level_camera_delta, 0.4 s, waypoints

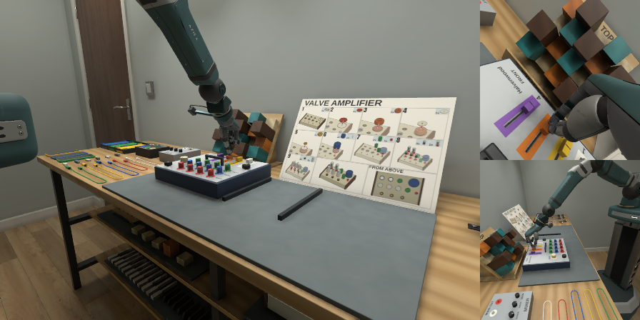R -38 175 869, 1 100 2, 48 -2 88, 0, tips 13 40 124, 17 52 126, 6 43 72. Base. Camera 266, 0 23 97, 100 1 0

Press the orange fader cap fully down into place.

R499517499500500500500t503515495i502486494m500500497 B500500500
